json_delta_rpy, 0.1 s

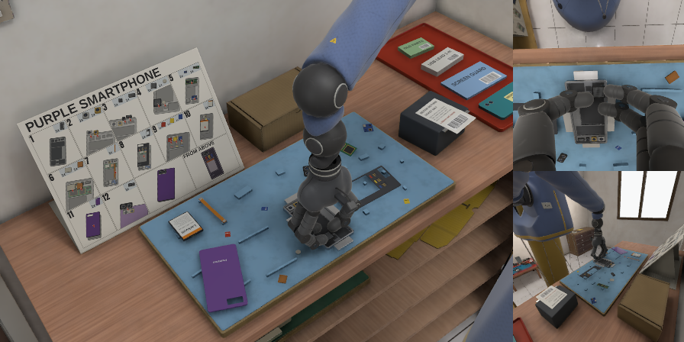R 555 19 39, 0 0 -100, 20 98 0, 10, tips 0 -19 159, 15 17 161, -15 10 159. Camera -46 645 1034, 58 -45 -68, -67 -74 -8

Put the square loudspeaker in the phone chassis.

{"arm": {"position": {"x": -0.2, "y": 0.0, "z": -3.0}, "grip": 0.00}}
